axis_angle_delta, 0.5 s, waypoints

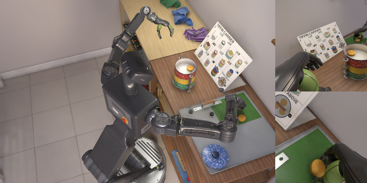R 586 -358 845, -2 0 -100, 99 -17 -2, 29, tips 15 15 125, 15 75 125, 6 43 74, -10 40 66, -21 39 59. L 587 279 1069, -14 -44 -89, -77 62 -18, 60, tips 15 -9 125, 21 -85 125, 4 -84 125, -12 -85 122, -27 -87 109. Base. Camera -470 -662 2286, 38 47 -80, 74 -67 -4

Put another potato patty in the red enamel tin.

right position: 0.0 0.2 1.6; gripper: 1.2; thumb: 0.0 1.0 -0.1; index: 0.1 -0.9 -0.1; middle: 0.0 0.0 -0.5; ring: 0.0 0.0 -0.5; little: 0.1 0.1 -0.4
left position: 0.0 0.0 0.0; rotation: -0.95 0.32 0.02 0.1; thumb: 0.0 0.0 0.0; index: 0.0 0.0 0.0; middle: 0.0 0.0 0.0; ring: 0.0 0.0 0.0; little: 0.0 0.0 0.0
base: 0.0 0.0 0.0
